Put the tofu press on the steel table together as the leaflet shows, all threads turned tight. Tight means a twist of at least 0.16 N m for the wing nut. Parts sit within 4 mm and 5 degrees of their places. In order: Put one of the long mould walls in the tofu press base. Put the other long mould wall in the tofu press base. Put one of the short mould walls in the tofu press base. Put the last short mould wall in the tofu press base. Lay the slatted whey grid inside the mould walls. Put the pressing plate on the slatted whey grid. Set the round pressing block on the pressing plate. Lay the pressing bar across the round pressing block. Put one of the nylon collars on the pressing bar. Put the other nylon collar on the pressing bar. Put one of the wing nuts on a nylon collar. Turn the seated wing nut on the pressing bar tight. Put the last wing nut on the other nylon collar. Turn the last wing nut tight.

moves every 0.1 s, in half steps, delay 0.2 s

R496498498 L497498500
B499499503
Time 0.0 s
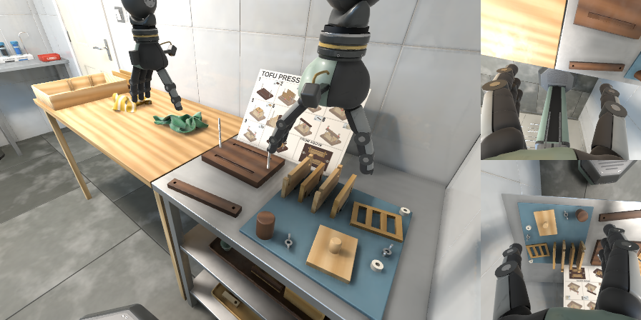C533 R531550333499600500415499553126t500425645i523574647m500574647r477574647e506460266 L441555410500600500585500447127t500576645i523426647m500426647r477426647e370461424

B497497512
B494494523
B491491535
B489487545
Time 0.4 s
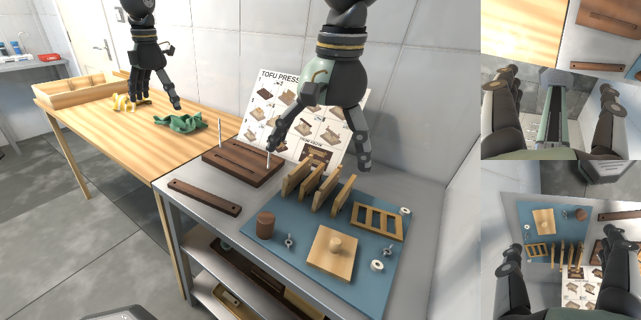C533 R530550336499600500414499551126t500425645i523574647m500574647r477574647e507460267 L439555411500600500586500449127t500576645i523426647m500426647r477426647e369461423

B487485555
B485482563
B483481569
B482479574
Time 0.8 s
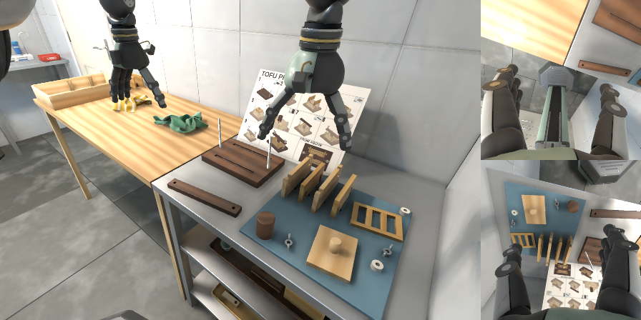C533 R527550350499600499408499538126t500425645i523574647m500574647r477574647e513460278 L426555412500600500593500462127t500576645i523426647m500426647r477426647e356461415

B481479577
B481478579
B482478578
B482478577
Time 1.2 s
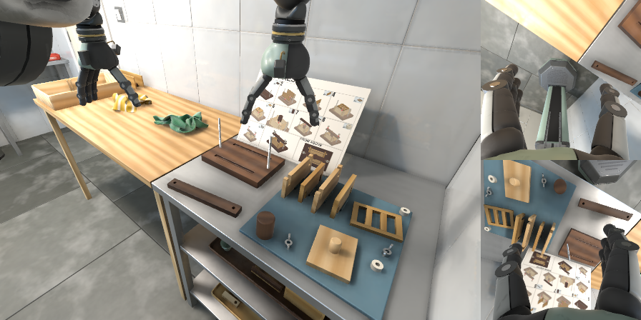C533 R519550370499600499402499519126t500425645i523574647m500574647r477574647e521460298 L408555410500600500598500481127t500576645i523426647m500426647r477426647e338461398

L499500498 B483480572
R499498498 B484482566
B486484559
B488487550
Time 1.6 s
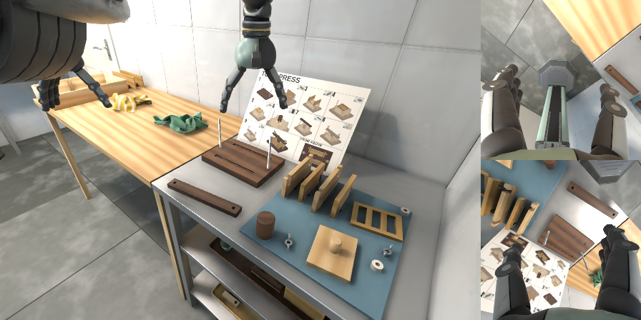C533 R505550392499600499400499494126t500425645i523574647m500574647r477574647e524460321 L387555403500600500600500506127t500576645i523426647m500426647r477426647e323461376

B490489540
B492492530
B495495518
hold
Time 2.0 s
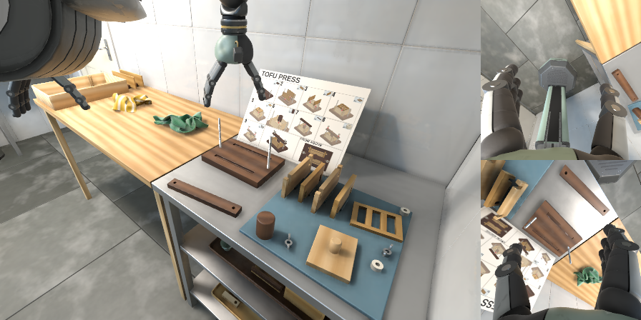C533 R494550402500600499402499480126t500425645i523574647m500574647r477574647e522459336 L375555397500600500598500520127t500576645i523426647m500426647r477426647e315461359

hold
hold
hold
hold
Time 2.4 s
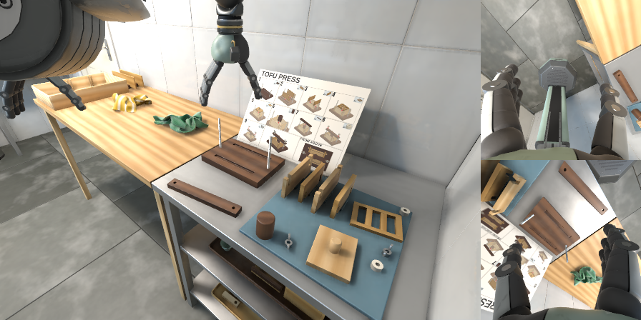C533 R492550404500600499402499478126t500425645i523574647m500574647r477574647e522460339 L374555396500600500597500522127t500576645i523426647m500426647r477426647e314461355

hold
R499502496 L499504496
R497516497e497516505 L497518497e504520502
R499534498e497534505 L497534500e504538502
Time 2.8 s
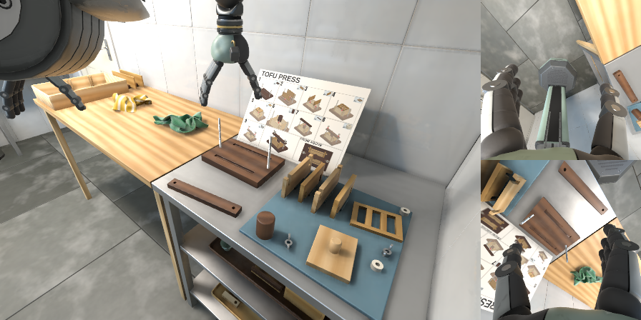C533 R492550404500600499402499478126t500425645i523574647m500574647r477574647e522460339 L374555396500600500597500522127t500576645i523426647m500426647r477426647e314461355

R499546498e497546505 L499548498e503548503
R499548498e499546506 L499550498e503548503
R499546496e499544506 L497546497e503548503
R499538496e498540504 L499538496e501542502
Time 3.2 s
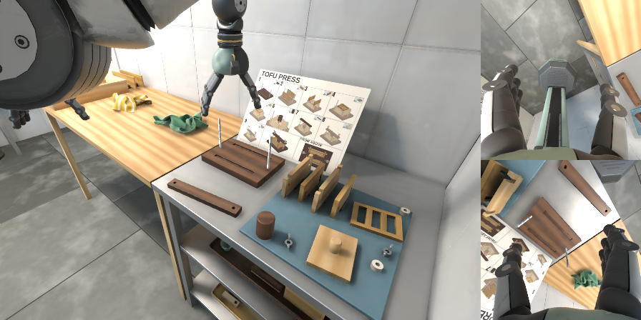C533 R492557404500600499402499478126t500425645i523574647m500574647r477574647e522466339 L374562396500600500597500522127t500576645i523426647m500426647r477426647e314468356

R497532497e497536503 L499532496e503538500
R497520497e496530501 L497520497e503530497
hold
hold
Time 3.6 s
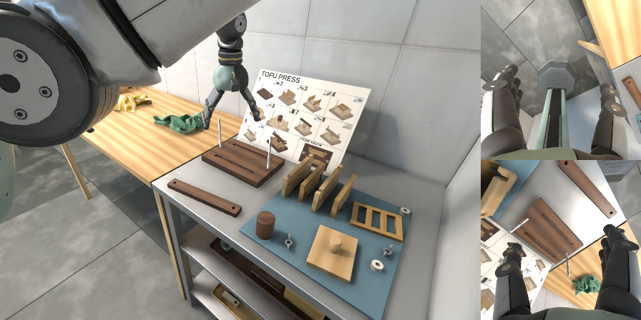C533 R492566404500600499402499478126t500425645i523574647m500574647r477574647e522475339 L374571395500600500597500522127t500576645i523426647m500426647r477426647e314477356

hold
hold
hold
R500492497 L499500498
R500484497t500501500i500499500m500499500r500499500e490482498
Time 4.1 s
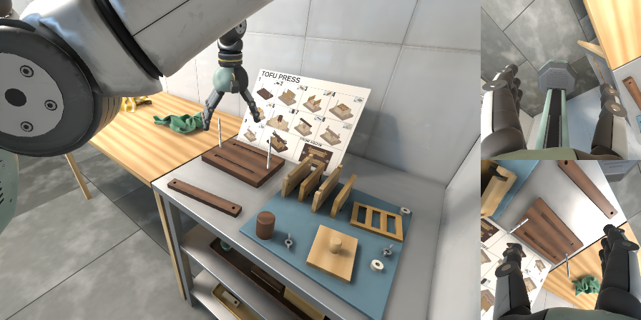C533 R492567404500600499402499478126t500425645i523574647m500574647r477574647e522477339 L374572395500600500597500522127t500576645i523426647m500426647r477426647e314478355

R503482495500504500500t500503502i500498501m500498501r500498501e488474494
R507484492500506500500t500501500i500499500m500499500r500499500e489478493
R512490493500506500500t500502500e495486491
R517496492500510500500t500508502i500496501m500496501r500496501e498492491
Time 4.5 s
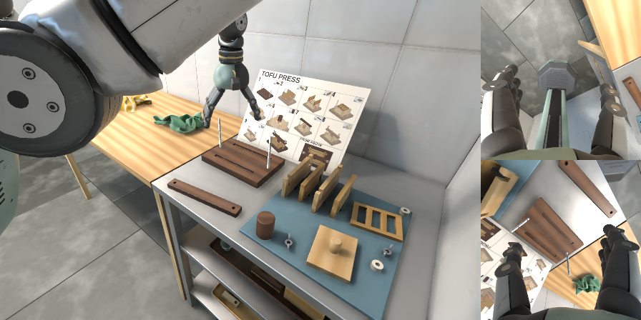C533 R492566404500600499402499478126t500425645i523573647m500573647r477573647e521474338 L374573396500600500597500522127t500576645i523426647m500426647r477426647e314478355

R518500491501512502500t500499499i500500499m500500499r500500499e500494490
R518504491503512500500t500501499i500497500m500497500r500497500e501496492
R518508491502510499500t500501498i500497499m500497499r500497499e501496494
R519508492500512500500t500503499i500496500m500496500r500496500e501498494
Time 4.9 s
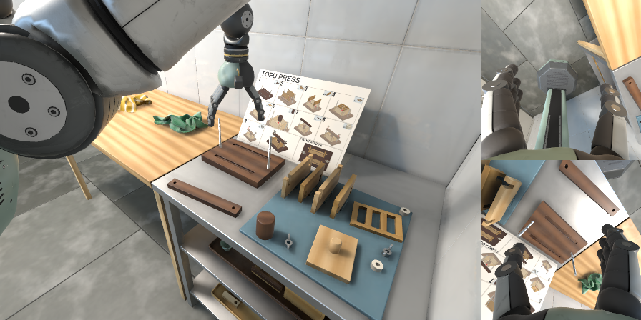C533 R495564402499600499401499485124t500429646i523571647m500571647r477571647e521472335 L374573396500600500597500522127t500576645i523426647m500426647r477426647e314479355

R519508492501512502500t500503500i500496500m500496500r500496500e503504495
R521508491500512500500t500503500i500496500m500496500r500496500
R520508489500512500500t500503500i500496500m500496500r500496500
R520508489500512500500t500505500i500496500m500496500r500496500
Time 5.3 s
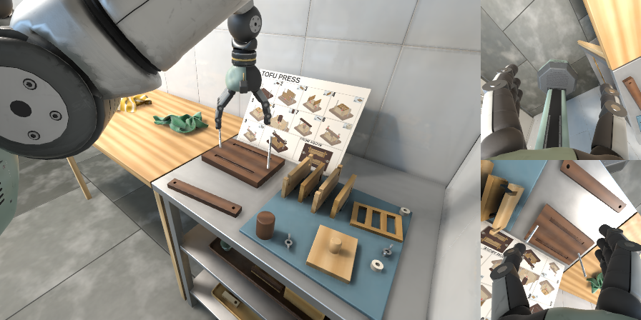C533 R500567401498600500400498495117t500431645i523566647m500566647r477566647e522472332 L374573396500600500597500522127t500576645i523426647m500426647r477426647e314479355

R521508491503512500500t500507500i500496500m500496500r500496500
R521508491503512500500t500509500i500496500m500496500r500496500
R520508489500512500500t500508500i500496500m500496500r500496500
R518508491500512500500t500507500i500495500m500495500r500495500
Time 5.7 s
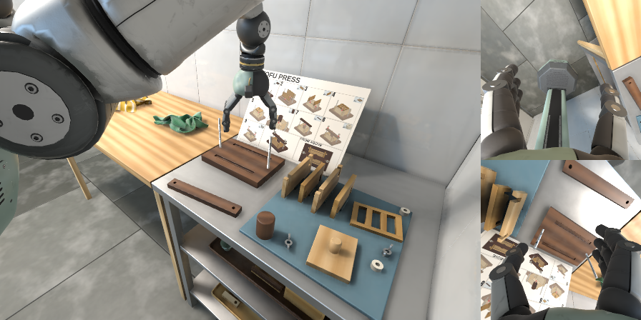C533 R505569400498600501400498504108t500436645i523561647m500561647r477561647e524474330 L374573396500600500597500522127t500576645i523426647m500426647r477426647e314479355

R519508492500512500500t500506500
R519506492500512500500t500506500i500495500m500495500r500495500
R520508489500512500500t500505500i500496500m500496500r500496500
R520508489501512502500t500506500i500495500m500495500r500495500
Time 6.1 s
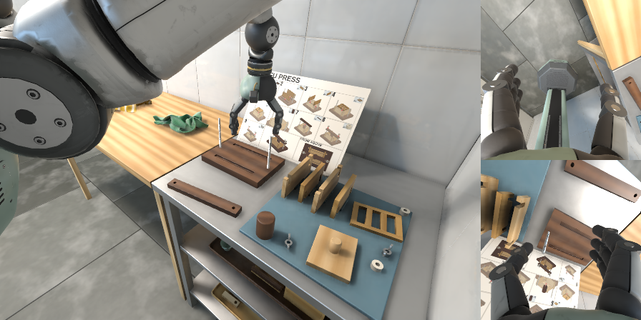C533 R510571398498600501401498513094t500444646i523556647m500556647r477556647e526476328 L374573396500600500597500522127t500576645i523426647m500426647r477426647e314479355

R520508489501512502500i500496500m500496500r500496500
R521508491500510500500t500506500i500495500m500495500r500495500
R521508491500510500500i500496500m500496500r500496500
R519508492500512500500t500506500i500495500m500495500r500495500
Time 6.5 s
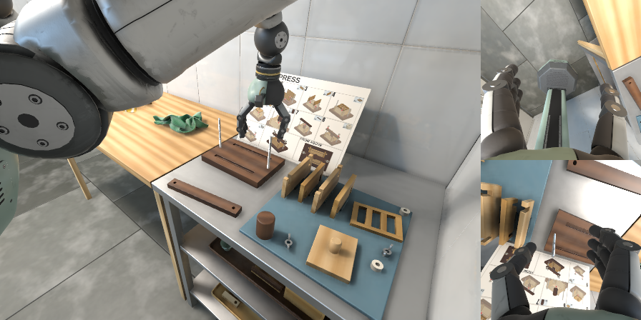C533 R514573397497600501402497521085t500449646i523552647m500552647r477552647e527478325 L374573396500600500597500522127t500576645i523426647m500426647r477426647e314479355

R518508491502512499500i500496500m500496500r500496500
R520508489502512499500t500506500i500494500m500494500r500494500
R520506489501512502500t500505500
R519506492501512502500t500506500i500494500m500494500r500494500
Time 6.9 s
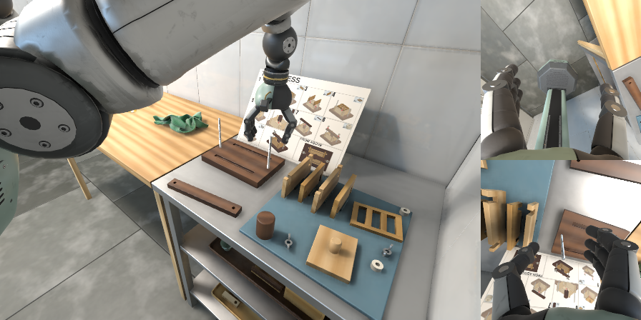C533 R519576395497600502405497530074t500455646i523546647m500546647r477546647e528480323 L374573396500600500597500522127t500576645i523426647m500426647r477426647e314479355

R519508492500512500500t500503500i500495500m500495500r500495500
R520508489500512500500t500504500i500494500m500494500r500494500
R520508489501512502500t500505500i500495500m500495500r500495500
R520508489501512502500i500495500m500495500r500495500
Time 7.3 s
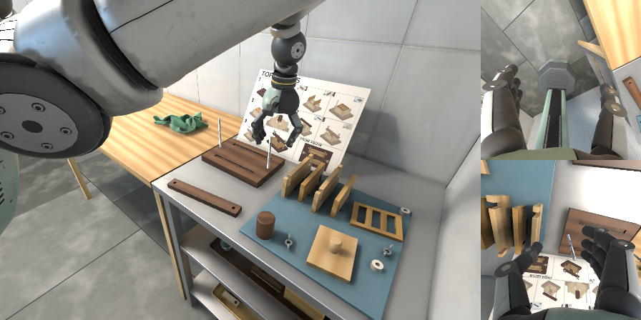C533 R523578394497600502408496538062t500460646i523540647m500540647r477540647e529481322 L374572396500600500597500522127t500576645i523426647m500426647r477426647e314479355

R519508492500512500500t500506500i500495500m500495500r500495500
R521508491500512500500t500506500i500495500m500495500r500495500
R518508491500512500500t500506500i500495500m500495500r500495500
R518506491500512500500t500506500i500495500m500495500r500495500
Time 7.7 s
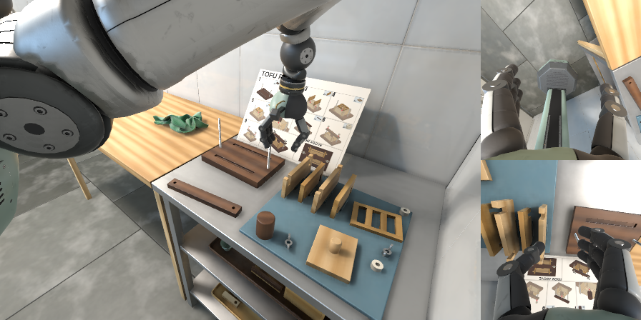C533 R527580393496600503411495546054t500464646i523536647m500536647r477536647e530481320 L374573396500600500597500522127t500576645i523426647m500426647r477426647e314479355

R519506492501512502500t500506500i500494500m500494500r500494500
R521508491501512502500t500506500i500494500m500494500r500494500
R520508489500510500500t500506500i500494500m500494500r500494500
R518508491500510500500t500506500i500494500m500494500r500494500
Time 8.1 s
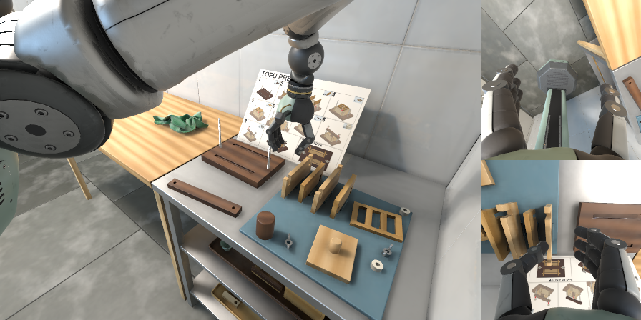C533 R532582391496600503416495554042t500470646i523530647m500530647r477530647e531482319 L374573396500600500597500522127t500576645i523426647m500426647r477426647e314479355

R517514492500510500500t500504500i500494500m500494500r500494500
R513522494501510502500t500508497i500496499m500496499r500496499
R511526494t500514495i500493498m500493498r500493498
R506526495500504500500t500502500i500499500m500499500r500499500
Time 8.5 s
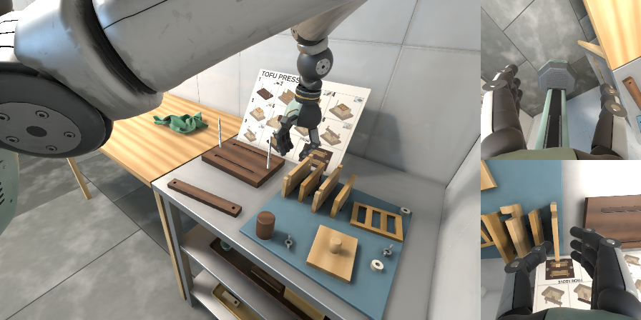C533 R537585390495600504421494561027t500477646i523522647m500522647r477522647e531483318 L374573396500600500597500522127t500576645i523426647m500426647r477426647e314479355

R502524496t500497501i500499500m500499500r500499500
R497520497i500501501m500501501r500501501
hold
hold
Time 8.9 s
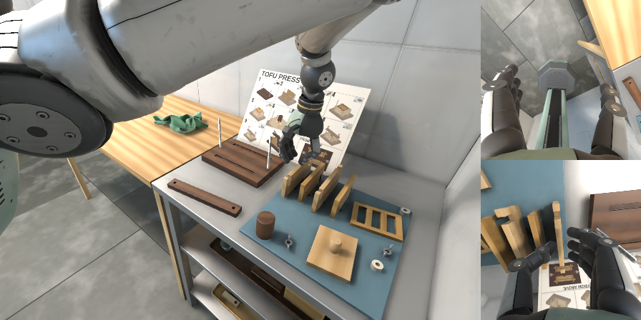C533 R538591389494600504423493564018t500483644i523519646m500519646r477519646e532486319 L374573396500600500597500522127t500576645i523426647m500426647r477426647e314479355

hold
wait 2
R499496496
hold
R497496497
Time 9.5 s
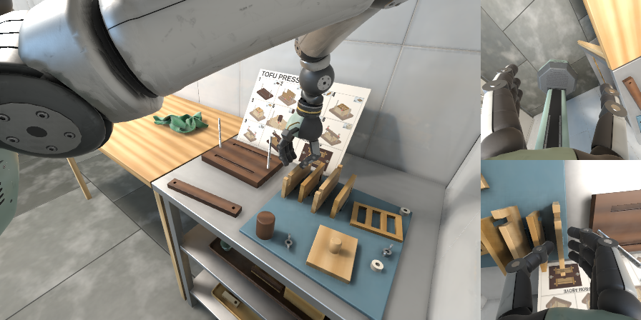C533 R538592389495600504423493564022t500480645i523519647m500519647r477519647e532487319 L374573396500600500597500522127t500576645i523426647m500426647r477426647e314479355

hold
hold
R499506498
R499516498
R500526497
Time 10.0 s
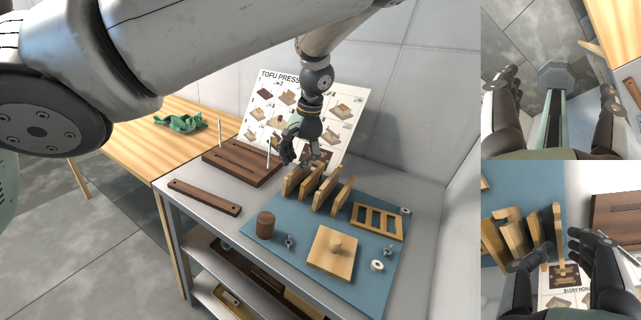C533 R538592389495600504423493564022t500480645i523519647m500519647r477519647e532487319 L374573396500600500597500522127t500576645i523426647m500426647r477426647e314479355

R500530497501500502500
R499526498
R499516498t500501500i500498500m500498500r500498500
R497508497t500505500i500495500m500495500r500495500
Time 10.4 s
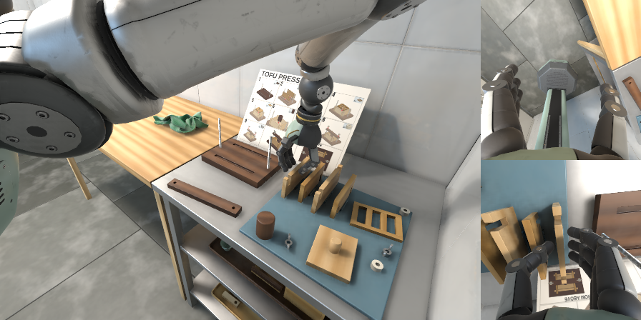C533 R538597389494600504423493564022t500480645i523519647m500519647r477519647e533489320 L374573396500600500597500522127t500576645i523426647m500426647r477426647e314479355

Ri500495500m500495500r500495500
Ri500495500m500495500r500495500
Rt500505500i500495500m500495500r500495500
Rt500505500i500495500m500495500r500495500
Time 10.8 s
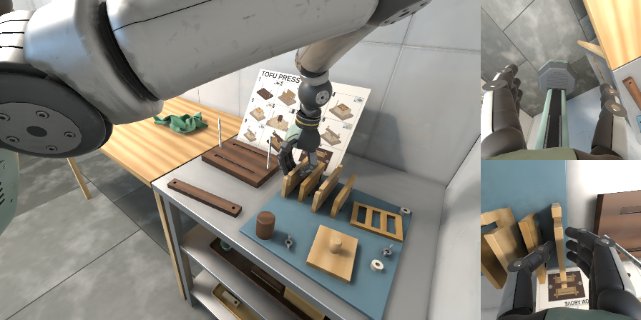C533 R538600389494600504423493564016t500482645i523516647m500516647r477516647e533491321 L374573396500600500597500522127t500576645i523426647m500426647r477426647e314479355

Rt500502500i500499500m500499500r500499500
Rt500509496i500495498m500495498r500496498
R499496496t500518491i500491496m500491496r500491496
R500488497t500520489i500489495m500489495r500489495
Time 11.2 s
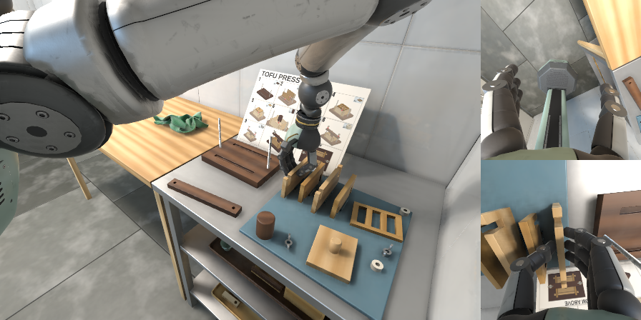C533 R538600389494600504423493564010t500485645i523512647m500512647r477512647e533491321 L374573396500600500597500522127t500576645i523426647m500426647r477426647e314479355

R499474498t500519491
R497454497t500520490i500489495m500488495r500488495
R497438497t500521489i500488495r500487495
R499420498m500487495
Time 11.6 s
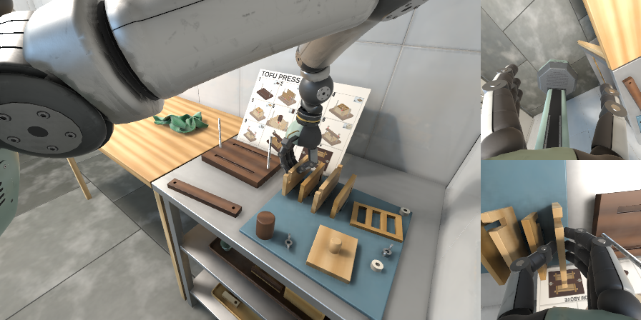C533 R538597389494600504423493564007t500487644i523511646m500511646r477511646e533490320 L374573396500600500597500522127t500576645i523426647m500426647r477426647e314479355

R499408498500498500500
R497402497
R496404498500498500500
R487416503500488500500
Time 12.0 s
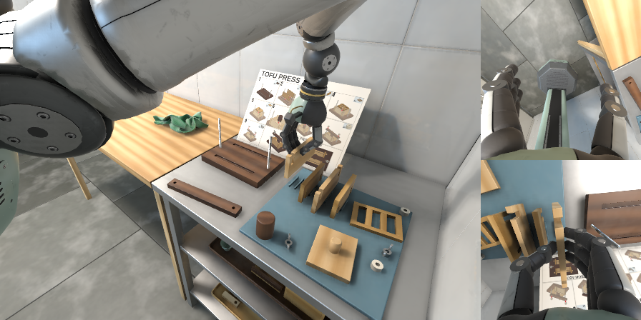C533 R539582389494600504423493563006t500487644i523511646m500511646r477511646e531482317 L374573396500600500597500522127t500576645i523426647m500426647r477426647e314479355

R476432509499476498500
R463454517499462498500
R450474525500450497500
R441492529500438497500
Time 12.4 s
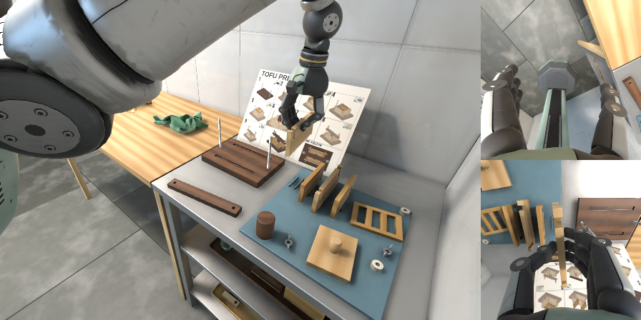C533 R535563391494600503416493553006t500487644i523511646m500511646r477511646e527474316 L374572396500600500597500522127t500576645i523426647m500426647r477426647e314479355

R434500533500428497500e477478547
R430506534499424498500
R430506534500426500500
R430506534500424500500
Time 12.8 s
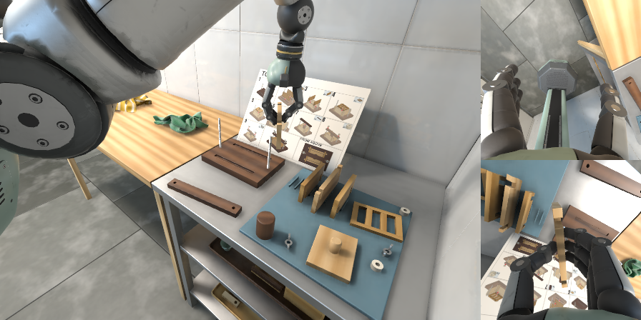C533 R523562398495600500400495508006t500487644i523511646m500511646r477511646e523469323 L374573396500600500597500522127t500576645i523426647m500426647r477426647e314479355

R431506533500426500500
R433508531498428501500
R437512530500434503500
R448520524500446503500t500520490m500488495r500488495
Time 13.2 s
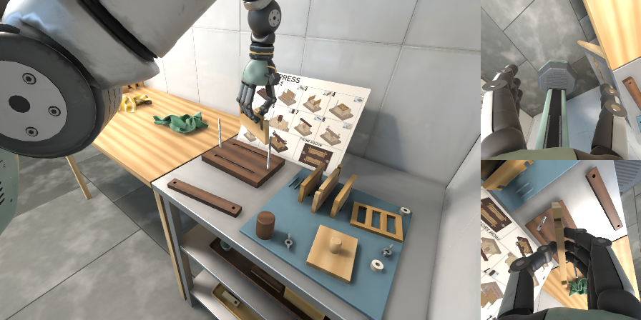C533 R508564406496600497412495453006t500487644i523511646m500511646r477511646e516465335 L374573396500600500597500522127t500576645i523426647m500426647r477426647e314479355

R461528516501460502500
R476538509501476502500
R490544503501488502500
R497550500
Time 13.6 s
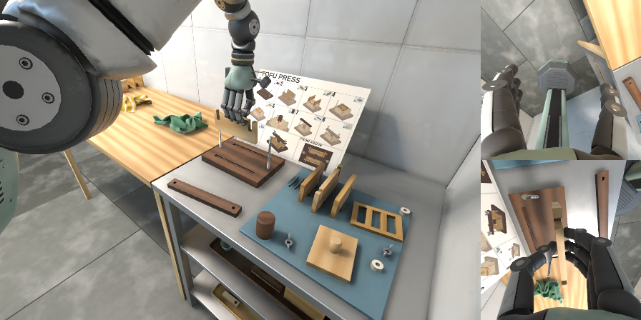C533 R498570411496600495435494424006t500487644i523511646m500511646r477511646e510464344 L374573396500600500597500522127t500576645i523426647m500426647r477426647e314479355

R497554497
R497552497
R497550497
R500544497
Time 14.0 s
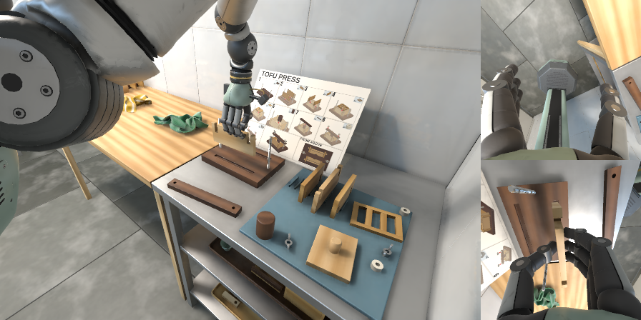C533 R497582411496600494437493422006t500487644i523511646m500511646r477511646e511469349 L374573396500600500597500522127t500576645i523426647m500426647r477426647e314478355

R500536497
R499524498
R497514497
hold
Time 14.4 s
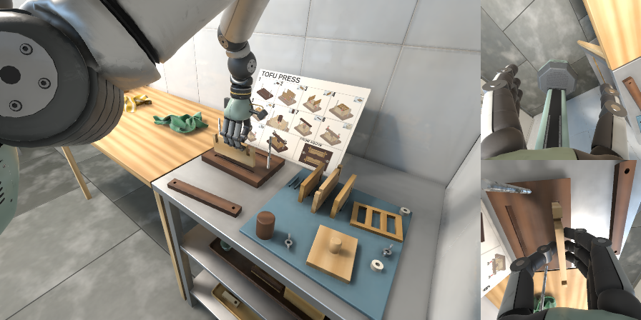C533 R497590412496600494437493422006t500487644i523511646m500511646r477511646e512474353 L374573396500600500597500522127t500576645i523426647m500426647r477426647e314478355

hold
hold
hold
hold
hold
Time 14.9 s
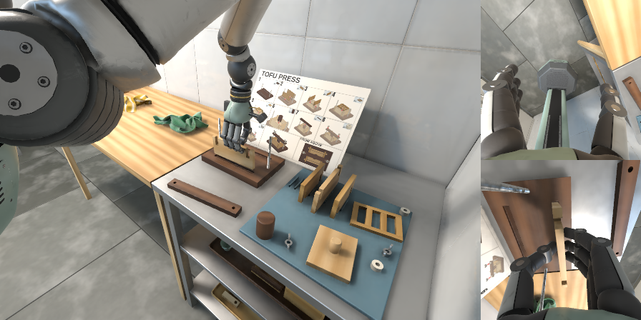C533 R497593412496600495437493422006t500487644i523511646m500511646r477511646e512475354 L374573396500600500597500522127t500576645i523426647m500426647r477426647e314478355

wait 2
R500502497501500504500
R502506499501500507500
R503508497499500508500
R502508496499500508500
R500508497501500507500
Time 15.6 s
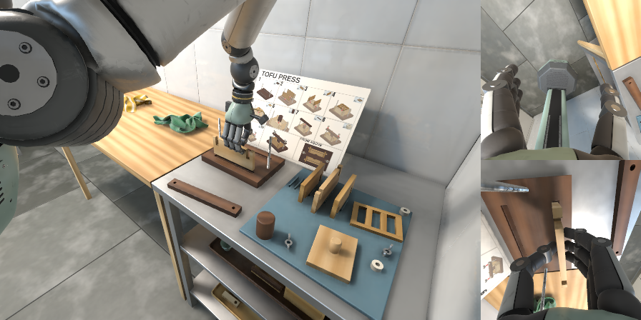C533 R497594412493600495438491422006t500487644i523511646m500511646r477511646e513477353 L374573396500600500597500522127t500576645i523426647m500426647r477426647e314479355

R500506497
R501502494
R501500494
R500500497497500497500
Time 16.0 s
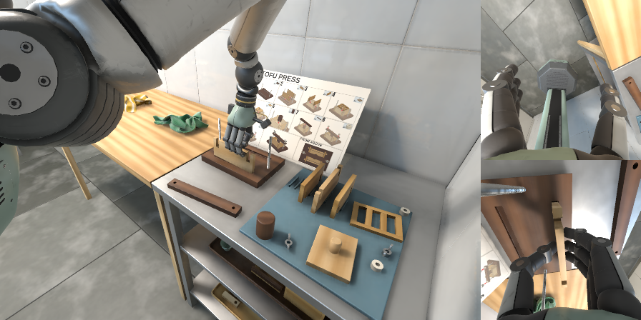C533 R498596412488599495438489422006t500487644i523511646m500511646r477511646e515479353 L374573396500600500597500522127t500576645i523426647m500426647r477426647e314479355

R497502500496500495500
R494504499
R496504498499500498500
hold
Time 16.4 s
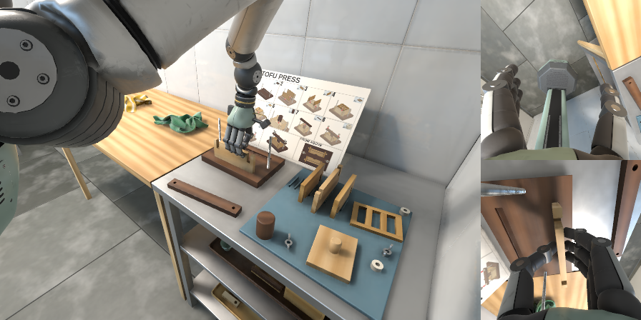C533 R498597412490599493438488423006t500487644i523511646m500511646r477511646e514479354 L374572396500600500597500522127t500576645i523426647m500426647r477426647e314478355

hold
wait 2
Rt500510495i500494498m500494497r500493497
Rt500499500i500499500m500499500r500499500
Ri500501500m500501500r500501500
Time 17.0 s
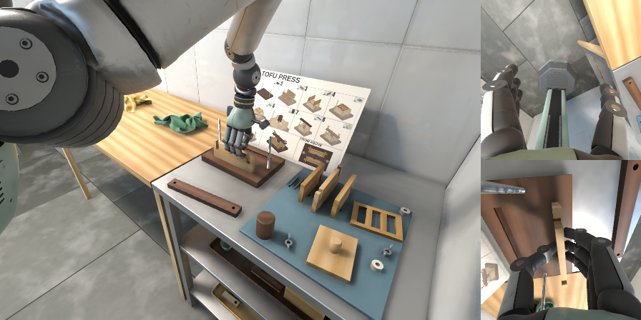C533 R498597412491599492438488423006t500487644i523511646m500511646r477511646e513479355 L374573396500600500597500522127t500576645i523426647m500426647r477426647e314478355

hold
Rt500500499i500501500m500501500r500501500
Rt500499500i500501500m500501500r500501500
Rt500496500i500505500m500505500r500505500
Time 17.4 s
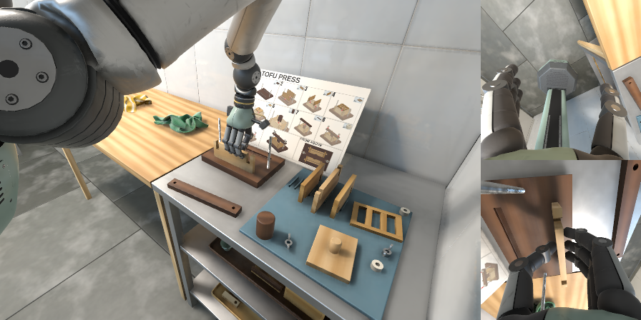C533 R498597412491599492438488423010t500485644i523513646m500513647r477513647e513479355 L374573396500600500597500522127t500576645i523426647m500426647r477426647e314479355

Rt500495500
R497498497t500496500
Rt500498500m500503500r500503500
R499492498i500501500
R499482498t500500501i500501500m500501500
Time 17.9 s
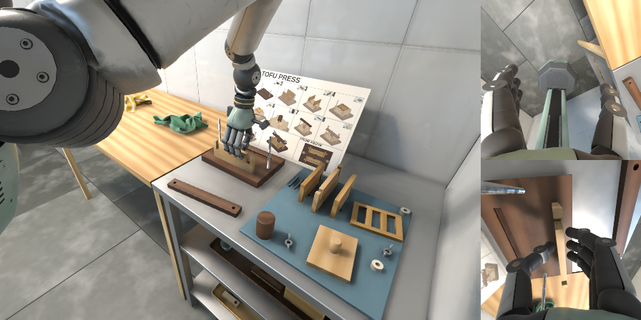C533 R498598412491599492438488423018t500481644i523517646m500517647r477517647e513479355 L374573396500600500597500522127t500576645i523426647m500426647r477426647e314479355

R499464498
R497446497
R501430494502502499500
R507422489499506498500
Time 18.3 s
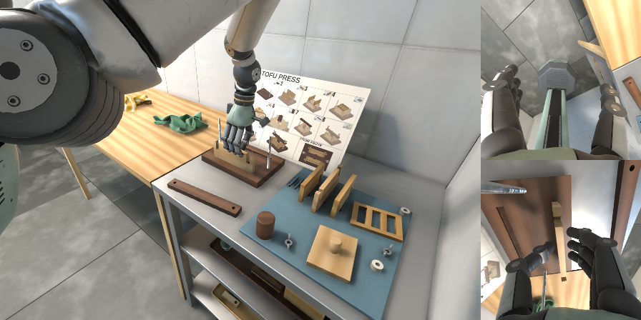C533 R498595412491599492438488423021t500480645i523518647m500518647r477519647e513477354 L374573396500600500597500522127t500576645i523426647m500426647r477426647e314479355

R522428482499516498500
R540444473500530497500t500499500
R560468459499546496500e527496450
R580490446499560496500e536510443
